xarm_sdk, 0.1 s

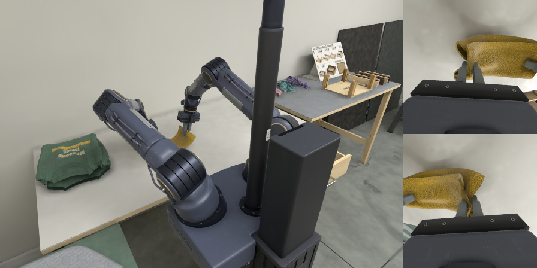R 610 -118 909, 0 25 -97, -1 -97 -25, 11. L 613 78 910, -1 -25 -97, -1 -97 25, 13. Base. Camera -435 450 1589, 73 -47 -50, -55 -83 -3
right.set_servo_cartesian([610.0, -118.3, 909.5, -165.6, 0.2, -0.5])
right.set_gripper_position(87)
left.set_servo_cartesian([612.9, 78.0, 909.8, 165.3, 0.3, -0.6])
left.set_gripper_position(101)
base.move(0.0, 0.0, 0.0)

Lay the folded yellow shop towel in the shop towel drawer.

right.set_servo_cartesian([610.3, -117.6, 909.1, -165.6, 0.2, -0.5])
right.set_gripper_position(42)
left.set_servo_cartesian([613.3, 78.9, 909.4, 165.3, 0.2, -0.6])
left.set_gripper_position(60)
base.move(-1.1, -1.6, 0.0)
